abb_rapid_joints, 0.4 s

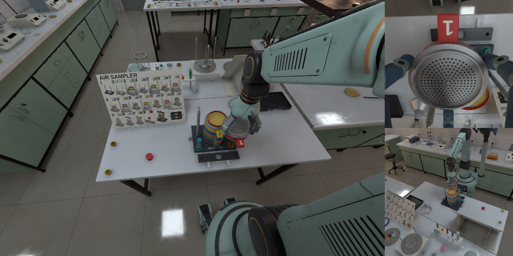R joints 7 -8 127 1 53 -60, 310 -39 235, 1 -1 -100, 62 79 0, 105, tips 0 -61 147, 52 30 147, -53 30 147. Torso joints 271. Base. Head -12 56. Camera 41 195 679, 55 -12 -83, -21 -98 0
MoveAbsJ [7.1,-8.2,126.6,1.0,53.1,-59.6], vmax, fine, tool0;
g_MoveTo 105.3;
Set_thumb [0.0,-61.3,147.1];
Set_index [52.1,29.5,146.9];
Set_middle [-53.0,29.7,146.9];
Set_torso [271.4];
Set_base [0.0,0.0,0.0];
Set_head [-12.0,55.9];

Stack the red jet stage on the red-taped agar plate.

MoveAbsJ [0.8,2.1,113.0,0.6,56.3,-53.9], vmax, fine, tool0;
g_MoveTo 90.7;
Set_thumb [0.0,-33.3,144.9];
Set_index [14.3,8.5,139.7];
Set_middle [-14.7,8.5,139.8];
Set_base [0.1,0.0,0.0];
